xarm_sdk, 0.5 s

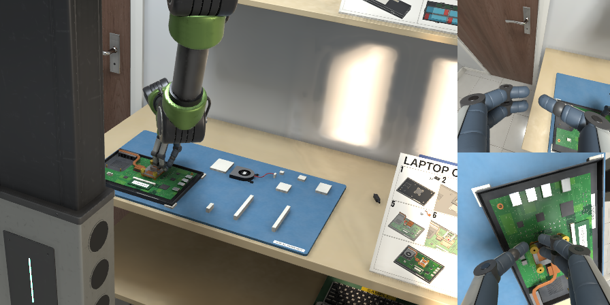R 497 65 895, -16 2 -99, -97 17 16, 15, tips 0 -17 145, 12 15 147, -12 16 146. L 461 371 1147, 71 15 -68, 18 -98 -2, 12, tips 0 15 129, 12 -14 130, -12 -14 131. Base. Camera -997 -737 1854, 82 33 -47, 41 -91 7
right.set_servo_cartesian([497.5, 64.8, 895.2, 171.0, -0.4, -100.0])
right.set_gripper_position(102)
right.move_thumb(0.0, -16.7, 145.3)
right.move_index(11.5, 15.4, 146.9)
right.move_middle(-11.5, 15.7, 146.4)
left.set_servo_cartesian([461.2, 371.1, 1146.6, -178.2, -46.8, 9.1])
left.set_gripper_position(84)
left.move_thumb(0.0, 15.2, 129.3)
left.move_index(11.5, -14.4, 130.1)
left.move_middle(-11.5, -14.3, 130.5)
base.move(0.0, 0.0, 0.0)

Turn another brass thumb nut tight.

right.set_servo_cartesian([499.5, 65.6, 894.5, 171.0, -0.4, -100.1])
right.set_gripper_position(11)
right.move_thumb(0.0, -11.1, 145.4)
right.move_index(11.5, 5.2, 147.0)
right.move_middle(-11.5, 12.1, 146.7)
left.move_thumb(0.0, 14.5, 129.1)
left.move_index(11.5, -14.5, 130.1)
left.move_middle(-11.5, -13.7, 130.4)
base.move(-0.1, -0.1, 0.0)
